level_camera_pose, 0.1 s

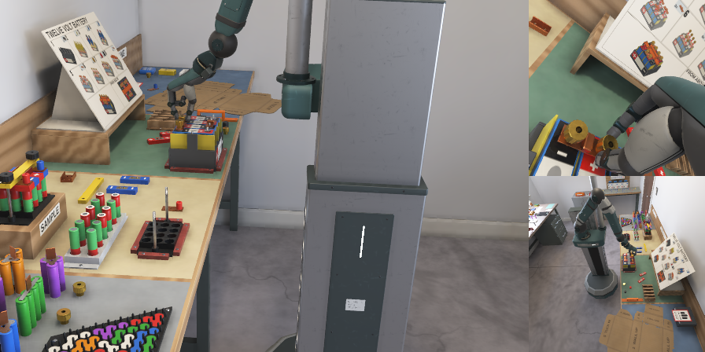R -211 477 1611, 0 100 1, -95 -1 31, 8, tips 14 29 125, 16 60 126, 7 45 71. Base. Camera 1431, 1 37 93, 100 -4 0
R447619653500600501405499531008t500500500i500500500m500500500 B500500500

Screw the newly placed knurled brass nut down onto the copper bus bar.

R447619653500600501405499531009t503498499i499503500m500500499
